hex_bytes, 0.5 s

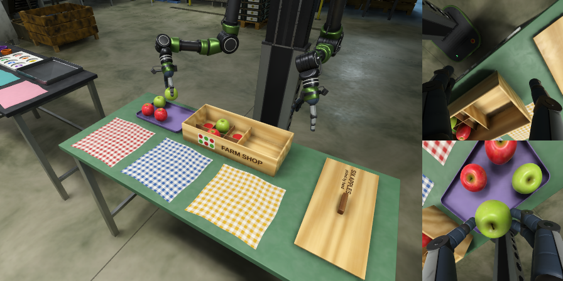R -215 631 1172, 3 100 -9, -31 10 95, 55, tips 0 -35 145, 12 37 147, -12 38 147. L 403 613 892, 0 100 0, 24 0 -97, 126, tips 0 75 145, 12 -74 147, -12 -74 147. Base. Camera 772, 0 64 77, 100 0 0

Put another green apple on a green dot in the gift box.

5BF3697AB80580083AAE1800800800800800800800800800800800800800800800000800800800800800800800800800800800800
